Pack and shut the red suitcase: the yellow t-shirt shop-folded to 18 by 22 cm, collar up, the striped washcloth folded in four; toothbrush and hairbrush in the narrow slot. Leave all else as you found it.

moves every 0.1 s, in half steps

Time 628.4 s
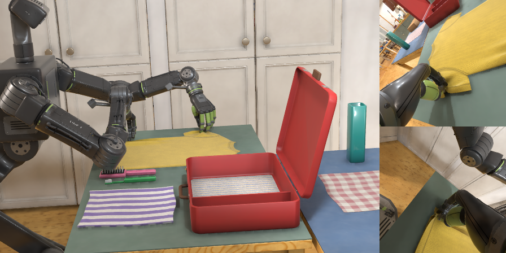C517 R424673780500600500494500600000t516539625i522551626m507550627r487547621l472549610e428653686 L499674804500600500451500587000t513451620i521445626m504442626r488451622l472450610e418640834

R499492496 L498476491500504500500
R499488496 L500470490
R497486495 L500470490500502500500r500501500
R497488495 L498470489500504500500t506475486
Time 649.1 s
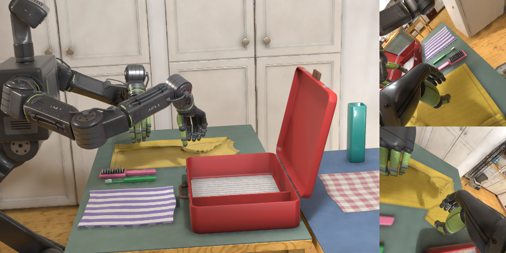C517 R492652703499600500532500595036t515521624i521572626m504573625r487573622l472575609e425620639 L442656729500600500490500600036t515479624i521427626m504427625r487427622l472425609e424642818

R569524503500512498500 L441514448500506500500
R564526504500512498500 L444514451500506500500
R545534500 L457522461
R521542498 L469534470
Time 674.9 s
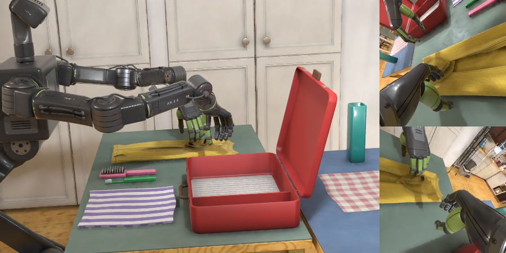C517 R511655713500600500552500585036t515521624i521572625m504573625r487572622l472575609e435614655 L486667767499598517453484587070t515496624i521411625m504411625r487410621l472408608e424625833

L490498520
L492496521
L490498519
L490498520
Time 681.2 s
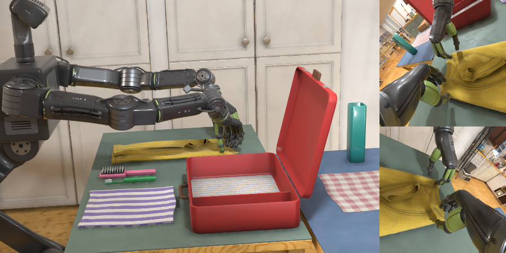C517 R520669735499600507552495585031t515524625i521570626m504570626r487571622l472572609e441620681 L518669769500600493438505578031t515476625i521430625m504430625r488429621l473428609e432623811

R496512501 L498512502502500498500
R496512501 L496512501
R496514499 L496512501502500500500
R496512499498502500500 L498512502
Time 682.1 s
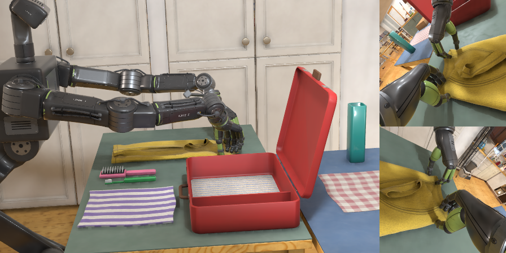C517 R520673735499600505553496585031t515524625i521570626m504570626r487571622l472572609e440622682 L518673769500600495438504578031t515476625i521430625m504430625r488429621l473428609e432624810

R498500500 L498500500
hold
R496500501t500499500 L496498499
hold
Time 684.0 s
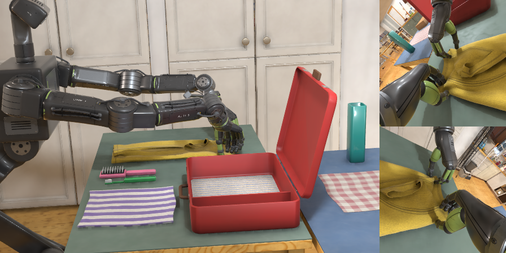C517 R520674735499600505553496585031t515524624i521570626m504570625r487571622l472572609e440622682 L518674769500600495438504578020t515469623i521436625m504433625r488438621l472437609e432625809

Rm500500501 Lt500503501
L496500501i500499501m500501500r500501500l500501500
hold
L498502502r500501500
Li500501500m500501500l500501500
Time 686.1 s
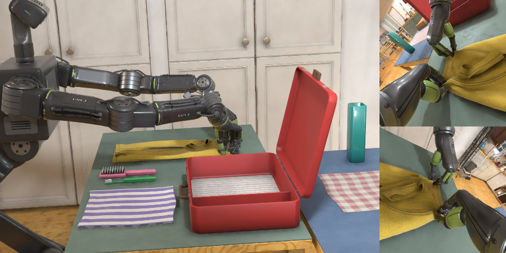C517 R520674736500600505553496585003t515534626i522551626m504552626r487550622l472550610e440622684 L518674768500600494438504578000t517457621i523442625m504443624r488446622l472444609e432625809

Rt500506499i499497499m500498499 Lt504473486i500521492
Rt502520493i498490496m501495497
Rt504533486i497483493m501492496 L496502499t503475486m500510496r500502500l500501500
Rt506541479i497478489m501489494 Lt504475486l500502500
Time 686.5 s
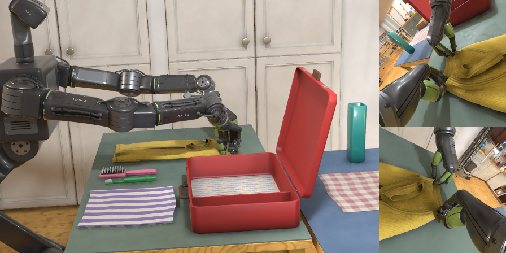C517 R520674736500600505553496585001t515536625i522551626m504552626r487547622l472549610e440622683 L518674768500600495438505578000t516453620i529447624m505443625r488448622l472446609e432625808

Li490515493m500511495r500502500
Rt505541479i496478489m501488494
Li493517492
Lt508476487i499521491
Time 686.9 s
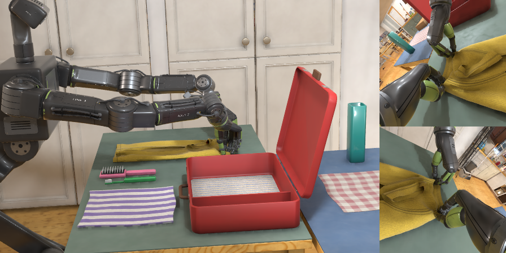C517 R520674736500600505553496585000t515537625i521551626m508552626r487547622l472549610e440622683 L518674768500600494438505578000t513452620i525445625m504442625r488450622l472447609e432625808

hold
Li494518492m501513495l501501500
Li498520491r500501500
hold
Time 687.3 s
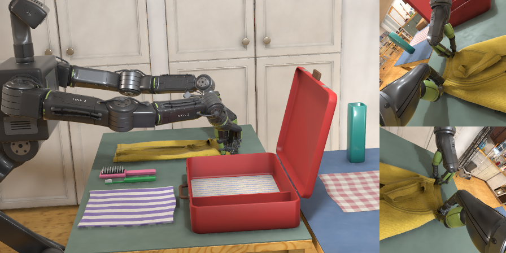C517 R520674736500600505553496585000t515537625i521551626m508552626r487547622l472549610e440622683 L518674768501600494438505578000t508452620i518444625m503441626r488450622l473448609e432625808

Lt511476487m502514494
Li502522491
hold
R498496502e502492502 L496496501i501522490
R496482501e500486492 L494482501t510474486m501515493r500501500l500501500
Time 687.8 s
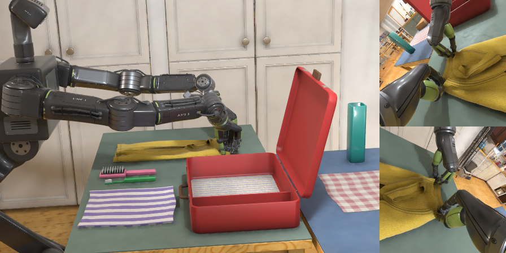C517 R520673736499600505553496585000t515537625i521551626m508552626r487547622l472549610e440622683 L518674768500600495438504578000t510452620i522445626m504441627r488450622l473448609e432625809

R494466501 L492466498e501482515
R492460498 L492454498
R488458498 L488454500r500501500l500501500
R482460499 L480460498
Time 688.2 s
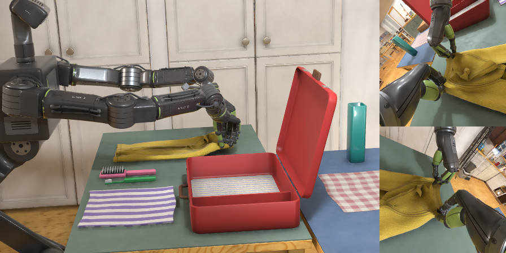C517 R519666736500600505553496585000t515537625i521551626m508552626r487547622l472549610e441618679 L517666767500600495438504578000t510452620i523446626m503442627r488451622l473449609e432621813

R478464500 L477462502
R476464499 L478462500
R476462499 L478462500
R478462498 L476464499
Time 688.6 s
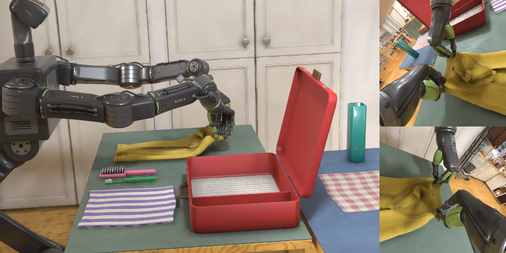C517 R514659736500600505553496585000t515537625i521551626m508552626r487547622l472548610e440616672 L512659768500600495438504578000t510452620i523446626m503442627r488452622l473450609e431620820

R476466499500498500500 L474466499
R469472500500496498500 L470472498500502498500
R466476498501496496500 L465476500
R464476497501496496500e490492466 L464478499500504498500
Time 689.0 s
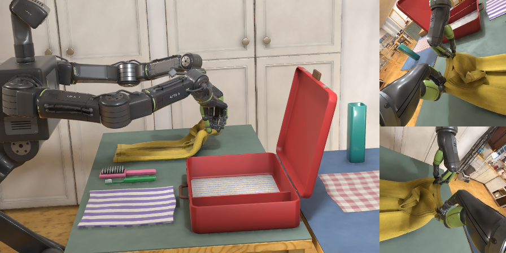C517 R509653736501600505551495586000t515537625i521551626m508552626r487547622l472548610e439614665 L506653767501600495439505579000t510452620i523446626m503442627r488452622l473450609e428619826

R464476497e492486470 L466478498501504496500
R464476499500498498500 L466476498501504496500
R464478499501496496500 L465476500501504496500
R466478498501496496500 L465476500
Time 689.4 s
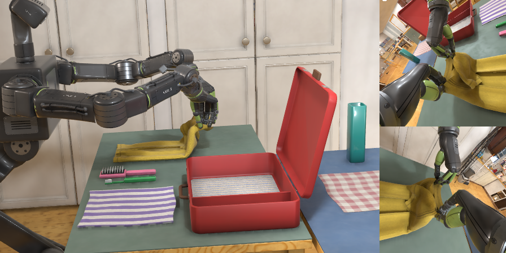C517 R501648735504600506549493587000t516537625i521552626m508552626r487547622l472548610e436612658 L499648767505600496441506581000t510452620i523446626m503442627r488452622l473450609e426619832

R464480497501496496500 L462480499498504498500
R460484498499496496500 L458486498499504496500e484494530
R456488498499496496500 L456490498501504494500e482498529
R454490497499496494500 L456490498501504494500e483504525
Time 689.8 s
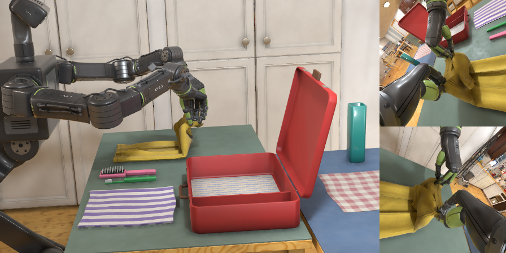C517 R492645735508600506546491589000t516537625i521552626m508552626r487547622l472548610e434611652 L490644767509600495444509582000t510451620i523446626m503442627r488452622l473450609e422618839

R454492497501496494500 L456492498501506494500e483506523
R454492497501494496500 L456490498501506494500e483502523
R456492498499494496500 L454490497501504496500e484502521
R456490498499496494500 L454492497501504496500e484498521
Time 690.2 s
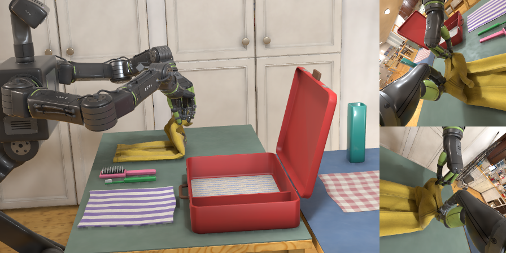C517 R484643735511599506542490590000t516537625i521552626m508552626r487547622l472548610e431611646 L482643766512599496447510584000t510451620i523446626m503442627r488452622l473450609e418619844

R454494497499496494500 L455496500501504494500
R454502497499496494500 L456500498501504494500
R455506500499496494500 L454506497501506494500
R456508498501494494500 L456508498501506494500
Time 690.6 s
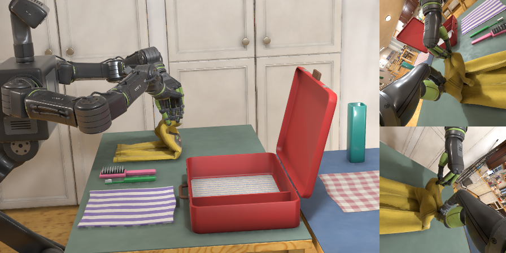C517 R474644734516598506539488591000t516537625i521552626m508552626r487547622l472548610e427611641 L472643766517599496450512586000t510451620i523446626m503442627r488452622l473450609e413620849

R454508497501494494500 L456508498501504494500
R454506497499496494500 L456506498502504492500
R456506498499496494500 L454506497502504492500
R456508498499496494500e485498481 L454506497501504494500
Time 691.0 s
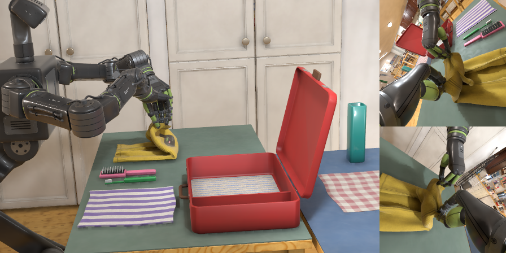C517 R464646734522597507535486593000t516537625i521552626m508552626r487547622l472548610e424612636 L462645765523597496454514588000t510451620i523446626m503442627r488452622l473450609e409621853

R456512498499496494500 L456510498501504494500
R458516498499496494500 L458516498501504494500
R460520498499496494500 L460522498501504494500
R460520498499496494500 L460522496501504494500
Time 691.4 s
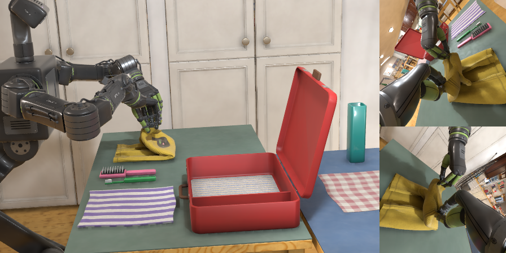C517 R456649733526596507532485594000t516537625i521552626m508552626r487547622l472548610e421613633 L454649765527596496457515589000t510451620i523446626m503442627r488452622l473450609e404623857

R460522496499498494500 L460522498501502494500
R460522496499498494500 L460522498503502494500
R468518498499498496500 L468518498503502496500
R484506499 L484508499500502498500
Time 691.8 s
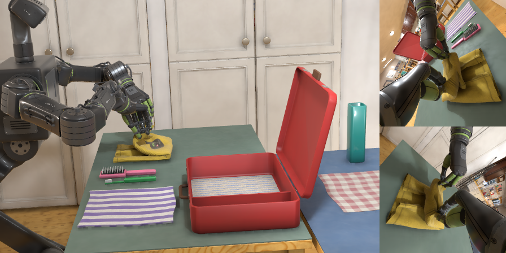C517 R448654733530595507530484594000t516537625i521552626m508552626r487547622l472548610e418617631 L446653764531595497459516590000t510451620i523446626m503442627r488452622l473450609e401626859

L496500499
R498498500
hold
R498498500
hold
R500500500500500498500 L500500500
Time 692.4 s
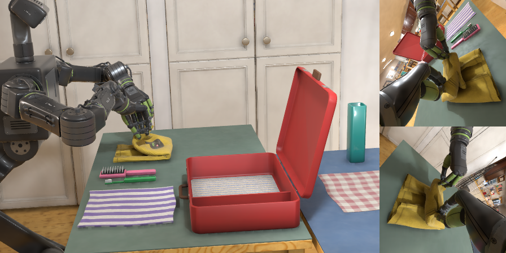C517 R448654733530595507530484594000t516537625i521552626m508552626r487547622l472548610e418617631 L446654764531595497460516590000t510451620i523446626m503442627r488452622l473450609e401626859

hold
hold
hold
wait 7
R500500500e500492500 Le496490501
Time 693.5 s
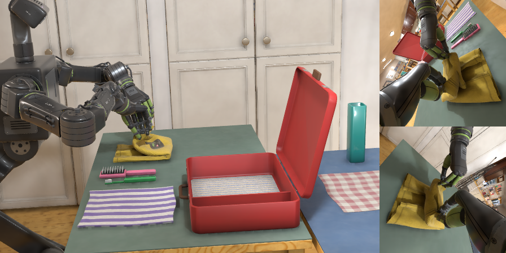C517 R448654733531595507529484594000t516537625i521552626m508552626r487547622l472548610e418617631 L446654764531595497460516590000t510451620i523446626m503442627r488452622l473450609e401626859

Re498488500 L498500500
Re498488500 Le493486503
Re496490499 Le491486502
Re496486499 Le492482500
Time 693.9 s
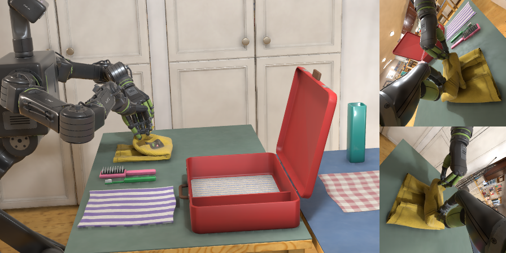C517 R448654733531595507529484594000t516537625i521552626m508552626r487547622l472548610e418614631 L446654764531595497460516590000t510451620i523446626m503442627r488452622l473450609e399623859

Re496484501 Le490482500
Re496484501 Le490482500
Re494482501 Le490480500
Re494484501 L498500502e490478500
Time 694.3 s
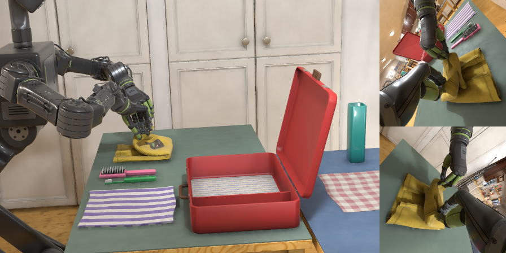C517 R448654733531595507529484594000t516537625i521552626m508552626r487547622l472548610e417611631 L446654764531595497460516590000t510451620i523446626m503442627r488452622l473450609e397619859

Re494484501 Le490478500
Re493482503 Le490480498
Re493482503 L498498500e491478496
Re493480503 Le491476496
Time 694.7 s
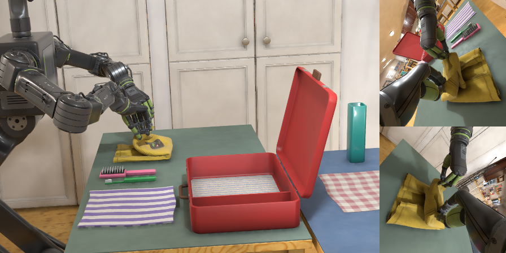C517 R448654733531595507529484594000t516537625i521552626m508552626r487547622l472548610e415607631 L446654764531595497460516590000t510451620i523446626m503442627r488452622l473450609e395614859

R498498500e493480503 Le491476496
Re493480503 Le493476497
Re495482503 L498498500e493480497
R498498500e495486503 Le494484497
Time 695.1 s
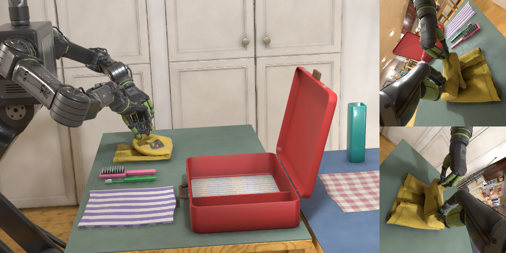C517 R448654733531595507529484594000t516537625i521552626m508552626r487547622l472548610e414602632 L446654764531595497460516590000t510451620i523446626m503442627r488452622l473450609e393609858

Re495490503 Le496488497
R498496500e498492502 Le496490497
Re499494504 L498496500
hold
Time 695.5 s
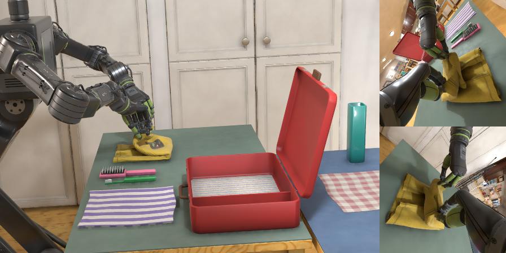C517 R448654733531595507529484594000t516537625i521552626m508552626r487547622l472548610e413601632 L446654764531595497460516590000t510451620i523446626m503442627r488452622l473450609e393607858

R498498500
hold
hold
R494496499500500492500 L494496501502500490500
R490496500501498482500 L490496500503502482500
